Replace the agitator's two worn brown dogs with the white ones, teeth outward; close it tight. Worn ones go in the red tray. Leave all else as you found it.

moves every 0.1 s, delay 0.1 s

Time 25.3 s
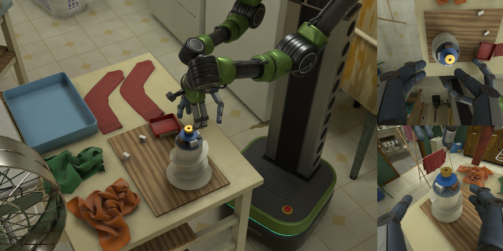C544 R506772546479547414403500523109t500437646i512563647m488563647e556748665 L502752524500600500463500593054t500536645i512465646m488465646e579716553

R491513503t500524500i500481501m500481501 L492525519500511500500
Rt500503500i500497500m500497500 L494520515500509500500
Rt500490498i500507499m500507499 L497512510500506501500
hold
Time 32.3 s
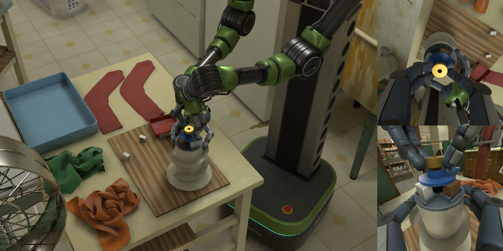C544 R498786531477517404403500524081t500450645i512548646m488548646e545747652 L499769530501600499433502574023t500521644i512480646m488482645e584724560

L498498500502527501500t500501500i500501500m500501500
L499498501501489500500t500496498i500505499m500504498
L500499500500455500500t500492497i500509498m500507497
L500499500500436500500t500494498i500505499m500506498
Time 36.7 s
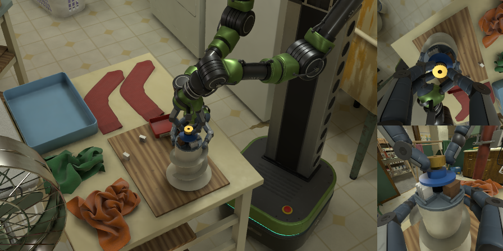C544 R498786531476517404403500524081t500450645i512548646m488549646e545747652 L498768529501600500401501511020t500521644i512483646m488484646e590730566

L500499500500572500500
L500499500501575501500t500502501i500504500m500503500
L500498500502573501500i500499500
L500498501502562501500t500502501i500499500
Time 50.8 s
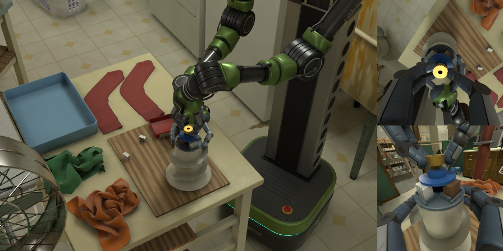C544 R498786531476517404403500524081t500450645i512548646m488549646e545747652 L498768529502600500403502524018t500520644i512485646m488485646e589730566

L500498501500511501500t500501500i500499500m500499500
L501498501500545500500t500502500i500498500m500498500
L501499500500563500500t500503500i500498500m500497500
L501499500500572501500i500499499
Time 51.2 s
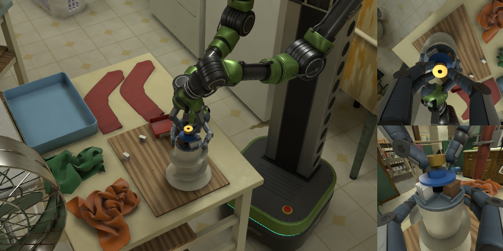C544 R498786531476517404403500524081t500450645i512548646m488549646e545747652 L498768529501600500405501532022t500522644i512482647m488483646e587728564

L500499500501575501500t500502501i500504500m500503501
L500499500501573501500t500499500i500504499m500501500
L500498501502563501500t500493499i500507498m500505499
L500498502502527501500t500488497i500509497m500508497
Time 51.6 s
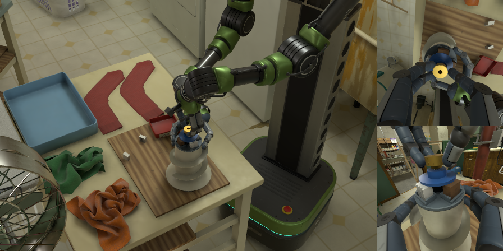C544 R498786531476517404403500524081t500450645i512548646m488549646e545747652 L498768529501600499448502586023t500524645i512483647m488483647e581720558

L500498502501488500500t500489496i500509496
L501498501500455500500t500490497i500512496m500509497
L501498501500436500500m500510497
L501498501500427501500t500490497
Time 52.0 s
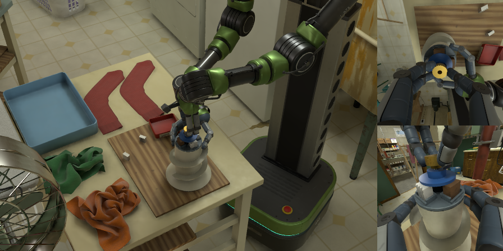C544 R498786531476517404403500524081t500450645i512548646m488549646e545747652 L498768529501600499456501590019t500520644i512484646m488484646e579719557

L501498501500425501500m500509497
L500498501500428502500
L500498501500438502500t500492498i500508498m500506498
L500498501500472502500t500497499i500503499m500502499
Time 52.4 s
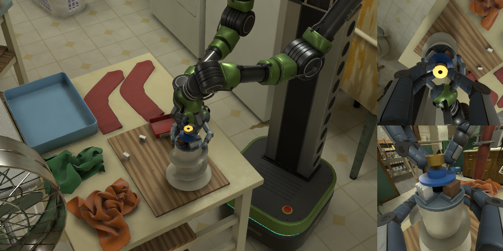C544 R498786531476517404403500524081t500450645i512548646m488549646e545747652 L498768529502600500403502524018t500521645i512485646m488485646e589730566

L500498500500511501500t500501500i500499500m500499500
L501499500499544501500t500502500i500498500m500498500
L501499500500563500500t500503500i500497500m500497500
L500499500500572501500i500498499m500497500
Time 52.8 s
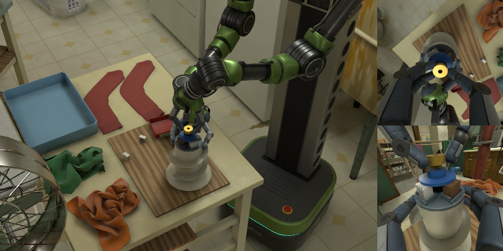C544 R498786531476517404403500524081t500450645i512548646m488549646e545747652 L498768529501600500405501532022t500523645i512482647m488483646e588728564

L500499500501575501500t500497501i500504500m500503501
L500499500501573501500i500505500
L500498501502563501500t500496500m500504500
L500498501502528501500i500502499m500502499
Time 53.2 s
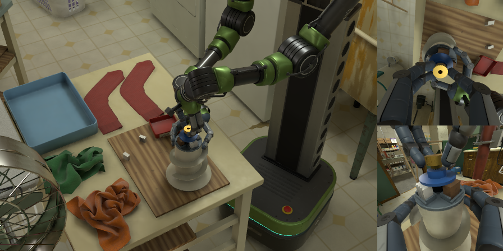C544 R498786531476517404403500524081t500450645i512548646m488549646e545747652 L498768529501600499448502586021t500522646i512483647m488484647e581720558

L500498502501488500500t500493497i500506497m500505497
L501499501500455500500t500489496i500510496m500509496
L501498501500436500500t500493497i500508497m500507497
L501498501500428501500
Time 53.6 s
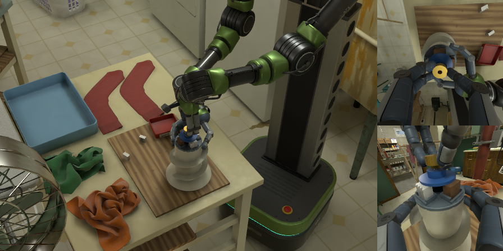C544 R498786531476517404403500524081t500450645i512548646m488549646e545747652 L498768529501600499448501586017t500519645i512484646m488485646e582721559

L501498501500425501500t500492497i500508497m500507497
L500498501500427502500t500490497m500508498
L500497500499437502500t500492497i500507497m500506498
L500498500499472502500t500497499i500502499m500502499
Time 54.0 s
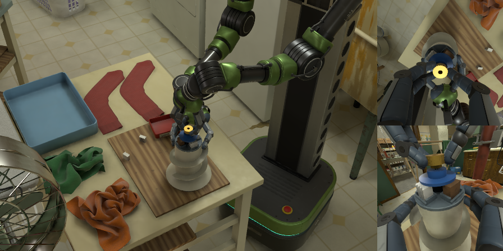C544 R498786531476517404403500524081t500450645i512548646m488549646e545747652 L498768529502600500403502524017t500520645i512484646m488486646e589730566

L500498500499512501500t500501500i500499500m500499500
L501498500500545500500t500502500i500498500m500497500
L501498500500564500500t500503500i500497500m500496500
L501499500501572501500t500503500i500497500
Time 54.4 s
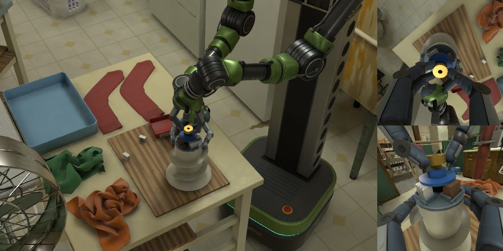C544 R498786531476517404403500524081t500450645i512548646m488549646e545747652 L498768529501600500403501524021t500522645i512482647m488484646e589729565

L500499500501575501500i500504500m500499500
L500499500502572501500t500496499i500504499m500503499
L500498501502562501500t500491498i500507498m500507498
L500498502501527501500t500495501i500503500m500504500
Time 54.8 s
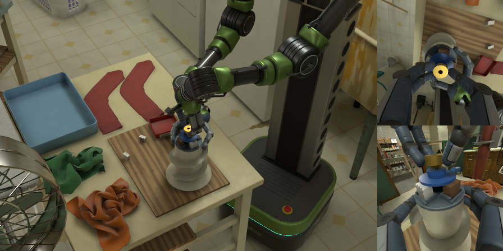C544 R498786531476517404403500524081t500450645i512548646m488549646e545747652 L498768529501600499448502586023t500523645i512483646m488482646e581720558

L501498502501489501500t500500501i500502500m500500501
L501498501500455500500t500496498i500506498m500504498
L501499500500437500500t500491496i500510496m500509496
L501499501500427500500t500491496m500509496
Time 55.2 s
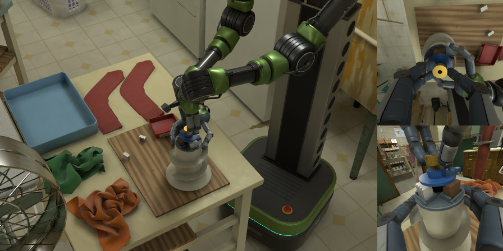C544 R498786531476517404403500524081t500450645i512548646m488549646e545747652 L498767529501600499456501590020t500521645i512484647m488483647e580719557

L501499501500424501500t500490497i500510497m500509498
L500498501500427502500i500509497m500508498
L500498501500434502500t500490497
L500498501499453502500
